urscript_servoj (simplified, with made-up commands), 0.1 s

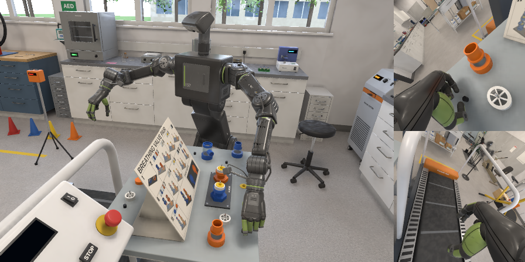R joints 21 68 -14 120 -128 78 -137, 454 -363 180, 1 3 -100, 99 -15 1, 64, tips 15 7 124, 24 86 126, 6 86 125, -10 41 66, -22 39 59. L joints 80 45 -120 39 106 -26 13, 631 513 18, -1 1 -100, -96 -28 1, 11, tips 17 -28 106, 17 -66 107, 6 -43 74, -10 -40 66, -21 -39 59. Torso joints 460. Base. Camera 1289 674 692, -79 -44 -43, -50 87 3
right: servoj([0.3696, 1.1940, -0.2403, 2.1012, -2.2307, 1.3664, -2.3923])
right: rq_move(86)
right: set_thumb([0.015, 0.007, 0.124])
right: set_index([0.024, 0.086, 0.126])
right: set_middle([0.006, 0.086, 0.125])
right: set_ring([-0.010, 0.041, 0.066])
right: set_little([-0.022, 0.039, 0.059])
left: servoj([1.3934, 0.7812, -2.0896, 0.6790, 1.8539, -0.4476, 0.2280])
left: rq_move(225)
left: set_thumb([0.017, -0.028, 0.106])
left: set_index([0.017, -0.066, 0.107])
left: set_middle([0.006, -0.043, 0.074])
left: set_ring([-0.010, -0.040, 0.066])
left: set_little([-0.021, -0.039, 0.059])
set_torso([0.460])
set_base([0.000, 0.000, 0.0000])

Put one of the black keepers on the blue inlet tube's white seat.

right: servoj([0.3687, 1.1955, -0.2386, 2.1033, -2.2296, 1.3664, -2.3910])
right: set_ring([-0.010, 0.041, 0.065])
right: set_little([-0.021, 0.039, 0.059])
left: servoj([1.3371, 0.7547, -2.0514, 0.6270, 1.8750, -0.4250, 0.1931])
left: rq_move(228)
left: set_thumb([0.017, -0.030, 0.105])
left: set_index([0.017, -0.064, 0.106])
left: set_middle([0.006, -0.043, 0.073])
left: set_ring([-0.010, -0.040, 0.065])
left: set_little([-0.021, -0.039, 0.058])
